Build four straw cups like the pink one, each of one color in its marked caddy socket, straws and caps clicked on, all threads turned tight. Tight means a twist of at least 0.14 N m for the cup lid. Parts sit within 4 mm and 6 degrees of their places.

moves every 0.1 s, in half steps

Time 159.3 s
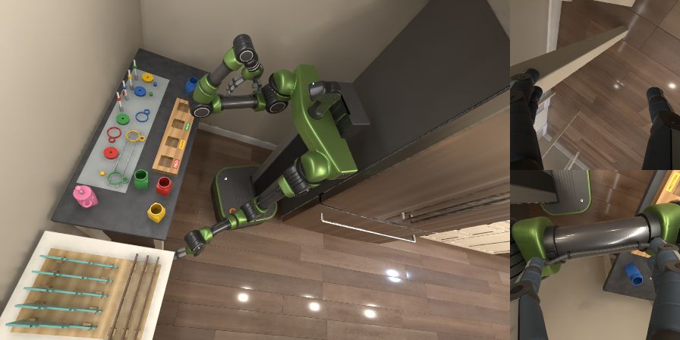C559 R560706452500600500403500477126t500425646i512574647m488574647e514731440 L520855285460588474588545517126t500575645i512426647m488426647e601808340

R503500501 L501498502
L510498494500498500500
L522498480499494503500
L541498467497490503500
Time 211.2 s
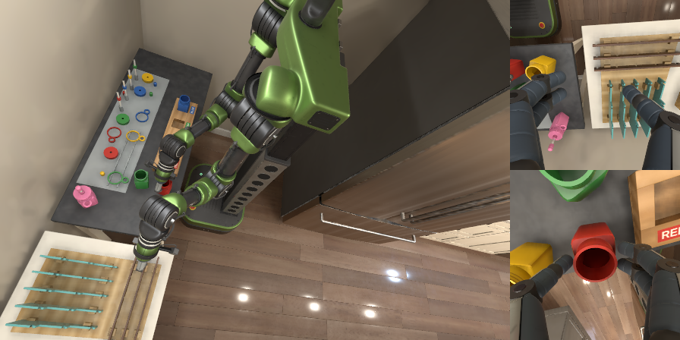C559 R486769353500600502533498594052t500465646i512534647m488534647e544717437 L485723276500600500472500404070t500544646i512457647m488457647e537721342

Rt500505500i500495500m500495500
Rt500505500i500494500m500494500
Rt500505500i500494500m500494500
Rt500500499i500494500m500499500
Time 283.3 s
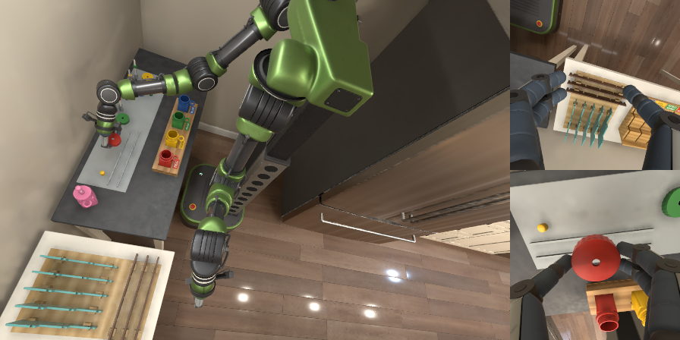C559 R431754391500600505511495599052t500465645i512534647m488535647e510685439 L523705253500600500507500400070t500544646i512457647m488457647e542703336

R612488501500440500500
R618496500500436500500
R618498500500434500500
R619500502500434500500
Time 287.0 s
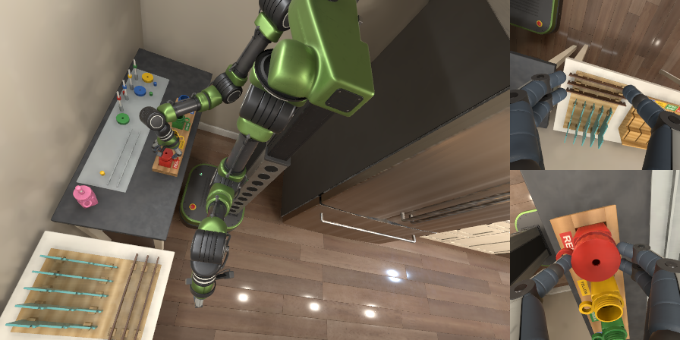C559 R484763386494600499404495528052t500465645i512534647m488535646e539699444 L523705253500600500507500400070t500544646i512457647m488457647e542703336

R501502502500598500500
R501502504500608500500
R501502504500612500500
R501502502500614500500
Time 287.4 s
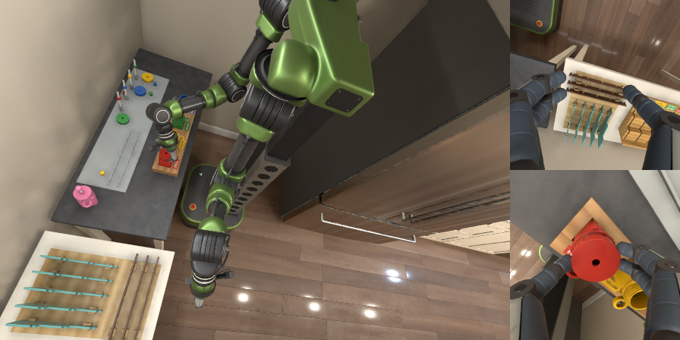C559 R483763386495600503432494573052t500465645i512534647m488535646e545702449 L523705253500600500507500400070t500544646i512457647m488457647e542703336

R501502502500614500500
R501502504501614502500
R501502504499614503500
R501502504499612503500
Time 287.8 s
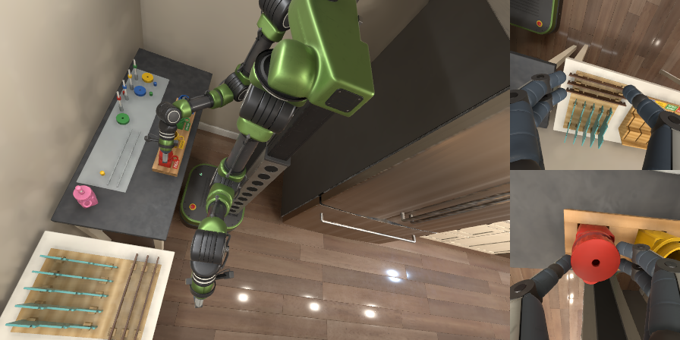C559 R483763387498600507494493600052t500465645i512534647m488535647e553704454 L523705253500600500507500400070t500544646i512457647m488457647e542703336

R503502503499612503500
R503502503501606502500
R503502501499576503500
hold
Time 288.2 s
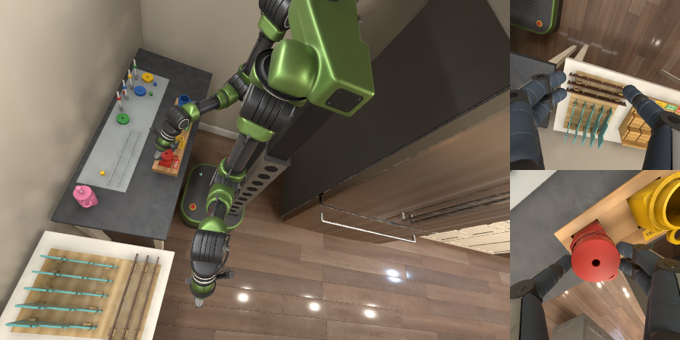C559 R483763387502600506561494579052t500465645i512534647m488534646e556704456 L523705253500600500507500400070t500544646i512457647m488457647e542703336

hold
R501502502500502500500
L501498502
hold
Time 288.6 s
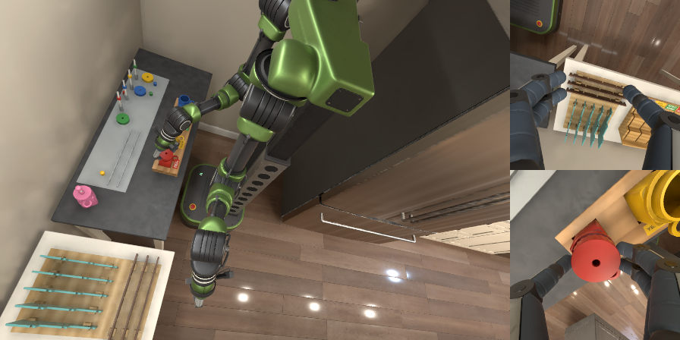C559 R483763387502600506565494576052t500465645i512534647m488535646e557704456 L523705253500600500507500400070t500544646i512457647m488457647e542703336

Rt500506499i500494499m500494499
Rt500502500i500498500m500498500
R503502503500498500500t500499500i500501500m500501500
Rt500498500i500502500m500502500
R503502503500490500500t500497500i500503500m500503500
R503500501500460500500t500497500i500503500m500503500
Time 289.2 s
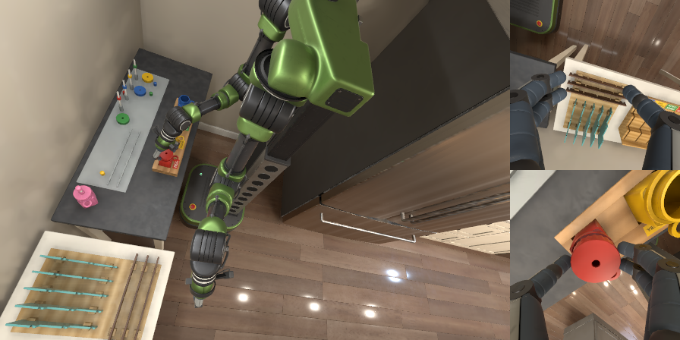C559 R483763387502600506563494577056t500463645i512536647m488537646e557704456 L522705253500600500507500400070t500544646i512457647m488457647e542703336

R503498501502424499500
R503496501502394499500
R503496501499378498500i500502500
R502496499499370496500
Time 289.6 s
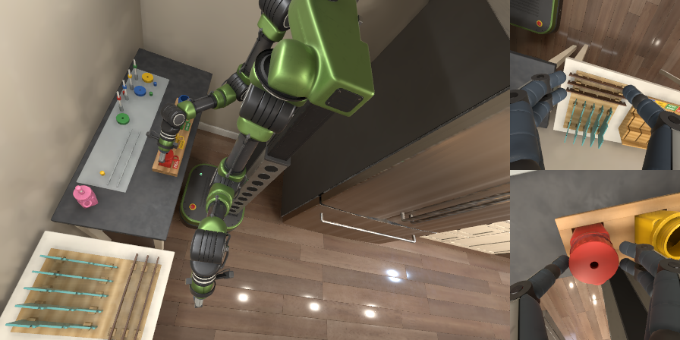C559 R483763387499600508513492599061t500460645i512538647m488539646e554704454 L522705253500600500507500400070t500544646i512457647m488457647e542703336

R502498499499368496500i500501500
R502496499499368496500
R503496501499370496500
R503496501499370496500
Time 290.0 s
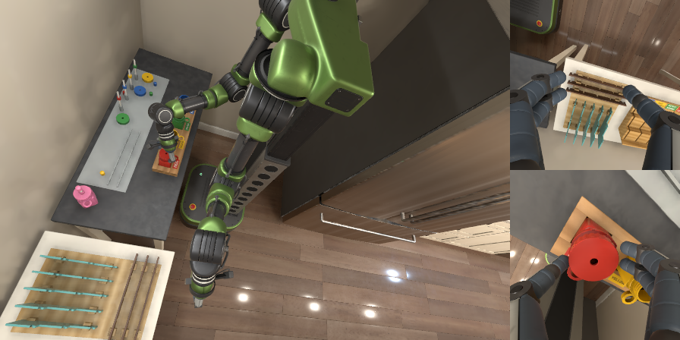C559 R483763387495600505437493577061t500460645i512539647m488539646e545702449 L522705253500600500507500400070t500544646i512457647m488457647e542703336

R505496502499378496500
R505496502499414496500
hold
hold
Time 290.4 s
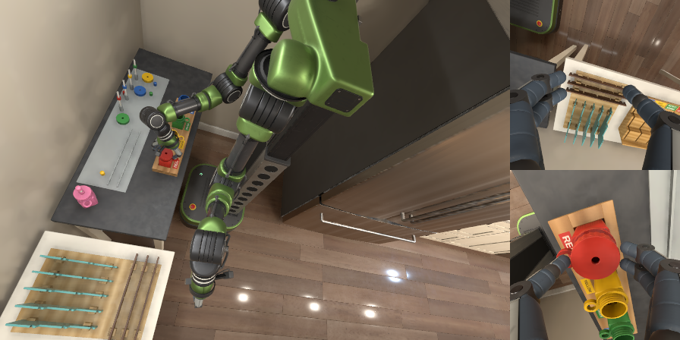C559 R484763387495600501405495531061t500460645i512539647m488539646e539699444 L522705253500600500507500400070t500544646i512457647m488457647e542703336

hold
R503500501500500500500
hold
Rt500504500i500496500m500496500 L503498501
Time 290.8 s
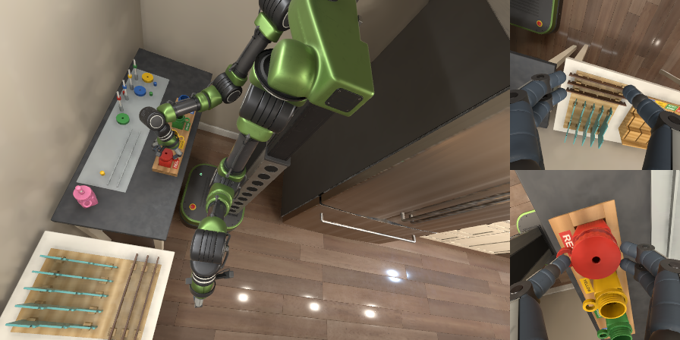C559 R484763387496600501405495530061t500460645i512539647m488539646e539699443 L522705253500600500507500400070t500544646i512457647m488457647e542703336

Rt500505500i500495500m500495500
R501498502500502500500i500495500m500495500
Rt500505500i500495500m500495500
R501498502500502500500t500502500i500498500m500499500
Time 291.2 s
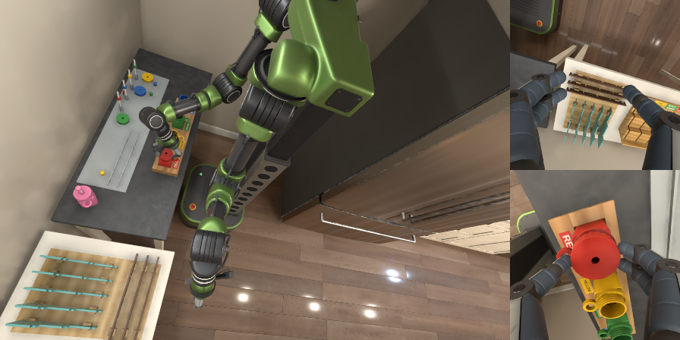C559 R484763387496600502405495531054t500464645i512535647m488535647e538699443 L522705253500600500507500400070t500544646i512457647m488457647e542703335

R503498501500502500500t500505499i500496499m500497499
R503498501500510500500t500509499i500494499m500494499
R503500501500540500500
R501500502501576502500t500509499i500493499m500493499
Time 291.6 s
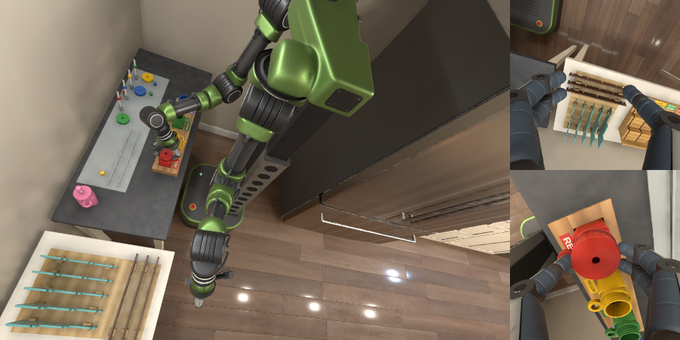C559 R484763387496600503410495544053t500465645i512535647m488535646e539699444 L522705253500600500507500400070t500544646i512457647m488457647e542703335

R501500502501606502500i500492499
R503500501500620500500
R503500501500628500500
R501500502500630500500
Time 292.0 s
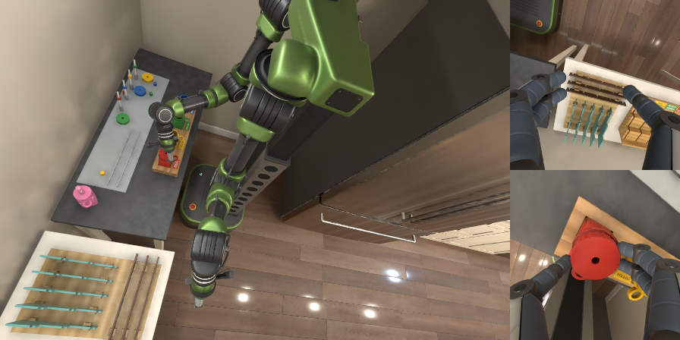C559 R484763387499600506463494593052t500465645i512534647m488534646e546702450 L523705253500600500507500400070t500544646i512457647m488457647e542703335

R501500502501630502500
R501500502501630502500
R503500503501630502500
R501500504499624503500
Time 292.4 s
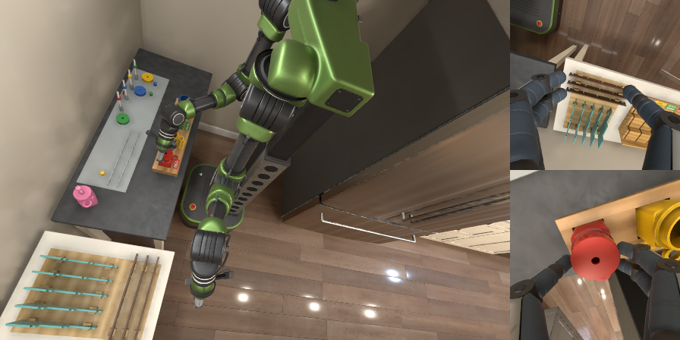C559 R483763387503600505532494595052t500465645i512534647m488534646e554704455 L523705253500600500507500400070t500544646i512457647m488457647e542703335

R503500501499586503500
R503500501
hold
R503500503503502501500
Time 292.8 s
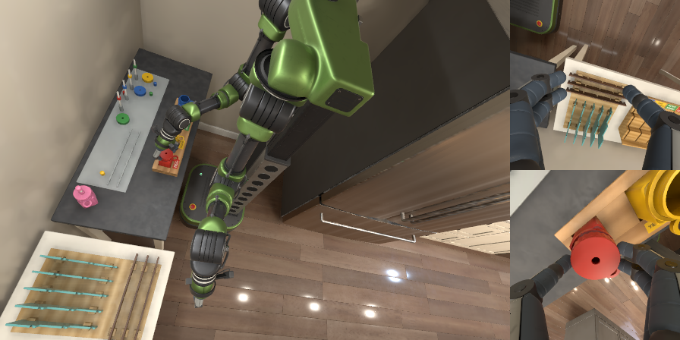C559 R483763386504600503565495576052t500465645i512534647m488534646e557704456 L522705253500600500507500400070t500544646i512457647m488457647e541703335

hold
hold
Rt500507499i500495499m500495499
R501500504500498500500t500502500i500498500m500498500
Rt500499500i500501500m500501500
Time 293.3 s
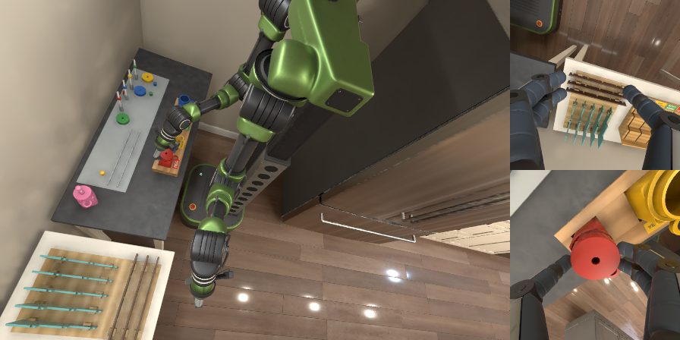C559 R483763387504600504564495576053t500464645i512534647m488534646e557704456 L522705253500600500507500400070t500544646i512457647m488457647e542703335

R501500504500492500500t500498500i500502500m500502500
R503500503500460500500t500497500i500504500m500504500
R503500501502424499500
R503498501500394500500t500498500
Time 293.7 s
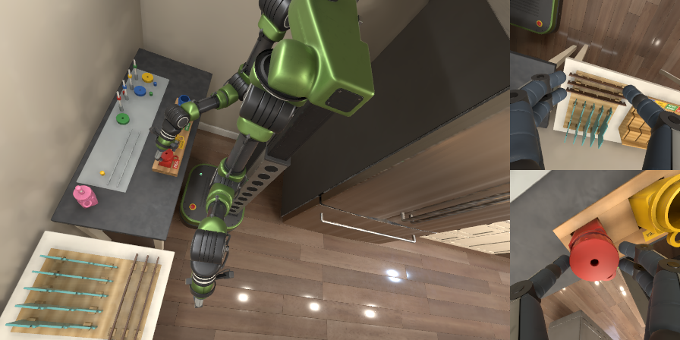C559 R484763387503600505547494588059t500461645i512537647m488537646e556704456 L523705253500600500507500400070t500544646i512457647m488457647e542703335

R502498499500380500500t500499500
R502496499497372499500
R502498499497370499500
R500496500497370499500
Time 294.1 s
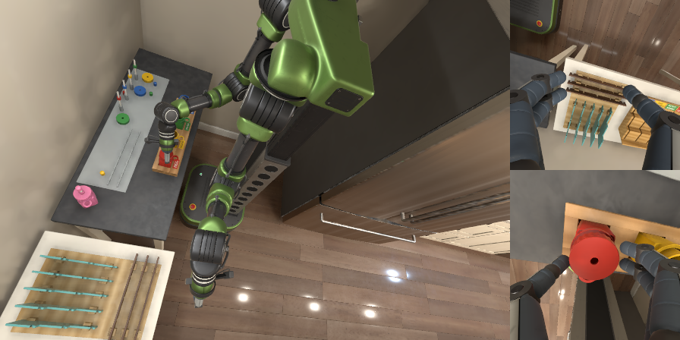C559 R484763387499600506473494596061t500460645i512538647m488538646e549703452 L522705253500600500507500400070t500544646i512457647m488457647e542703335

R503496501497372499500
R503496501497372499500
R503498503499378498500
R503498501500414500500
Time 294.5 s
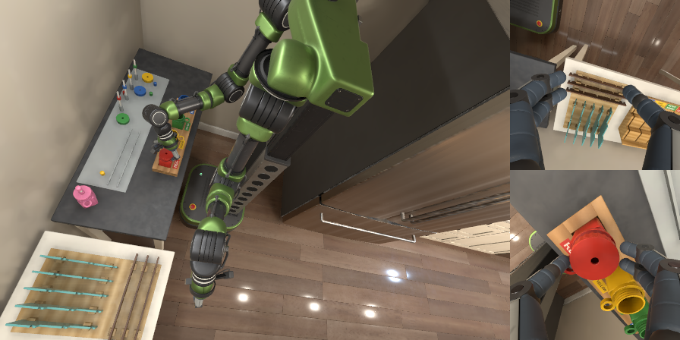C559 R484763387496600502413495549061t500460645i512538647m488538646e540700445 L522705253500600500507500400070t500544646i512457647m488457647e542703335

hold
hold
hold
hold
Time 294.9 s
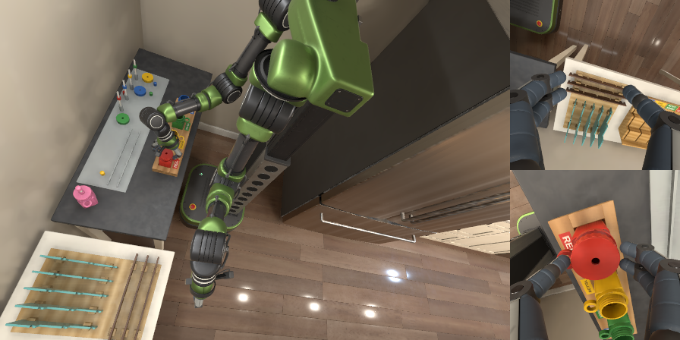C559 R484763387495600502405495532061t500460645i512538647m488538646e539699444 L522705253500600500507500400070t500544646i512457647m488457647e542703336

Rt500505500i500495500m500495500
hold
R503498501500502500500t500505500i500495500m500495500
Rt500499500i500495500m500499500
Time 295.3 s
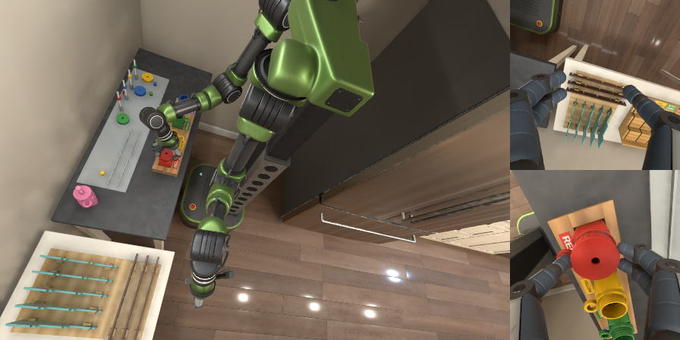C559 R484763387495600502406495533054t500463645i512535647m488535647e539699444 L522705253500600500507500400070t500544646i512457647m488457647e542703335

R503498503500504500500t500502500i500498500m500499500
R501500504500510500500t500506499i500497499m500496499
R501500502500540500500t500510499i500495499m500494499
R501500502500574500500t500510498i500493498m500493499
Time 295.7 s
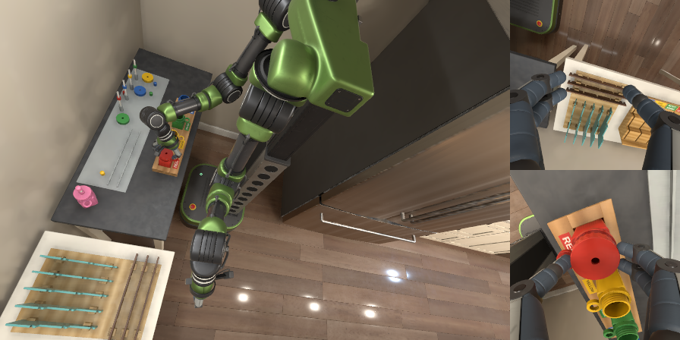C559 R484763387496600502409495541053t500464645i512534647m488534646e539700444 L522705253500600500507500400070t500544646i512457647m488457647e542703335

R503500501500604500500m500492499
R503500501500620500500i500492499
R503500501500626500500
R501500502501628502500m500493499
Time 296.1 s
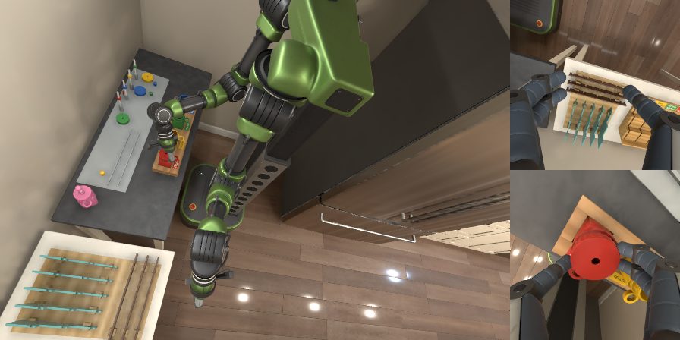C559 R484763387499600505455495589052t500465645i512534647m488534646e547702450 L523705253500600500507500400070t500544646i512457647m488457647e542703335

R501500502501630502500
R503500501499630503500
R503500501499630503500
R501500502499620503500
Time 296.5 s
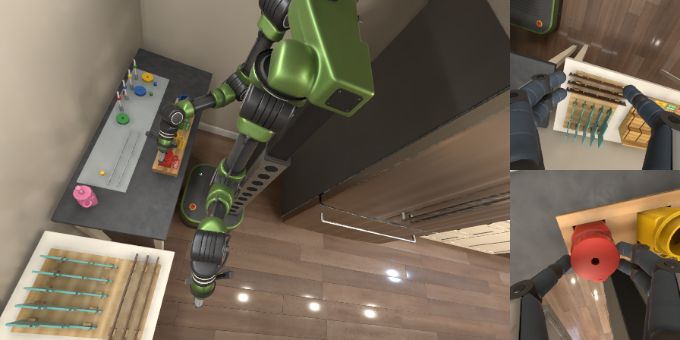C559 R484763387503600505533494594052t500464645i512533647m488534646e555704455 L523705253500600500507500400070t500544646i512457647m488457647e542703335

R501500502499584503500
hold
R503500501501514502500
hold
